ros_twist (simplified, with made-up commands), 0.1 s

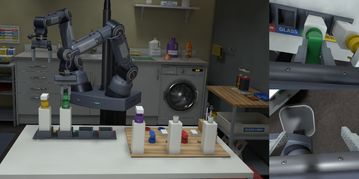R 307 -260 356, 0 0 -100, 0 -100 0, 110. L 533 78 215, 0 0 -100, 58 -81 0, 23. Base. Camera 1867 1034 635, -90 -38 -22, -40 91 5

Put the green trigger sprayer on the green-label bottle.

right_twist: {linear: {x: 0.000, y: 0.000, z: 0.000}, angular: {x: 0.00, y: 0.00, z: 0.00}}
right_gripper: {position: 0.110}
left_twist: {linear: {x: 0.000, y: 0.000, z: 0.000}, angular: {x: 0.00, y: 0.00, z: 0.00}}
left_gripper: {position: 0.040}
cmd_vel: {linear: {x: 0.000, y: 0.000}, angular: {z: 0.00}}
